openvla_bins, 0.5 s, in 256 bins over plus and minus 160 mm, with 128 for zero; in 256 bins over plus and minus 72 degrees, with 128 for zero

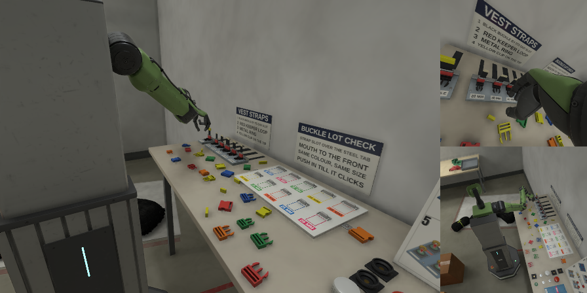R -104 -102 1236, 6 96 29, 100 -6 -2, 24, tips 15 28 125, 24 66 126, 6 66 125, -10 40 66. Base. Camera 439, 1 -95 -32

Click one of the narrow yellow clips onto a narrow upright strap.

126 170 143 129 128 132 63 128 128 128 128 128 128 128 128 128 128 128 128 128 128 128
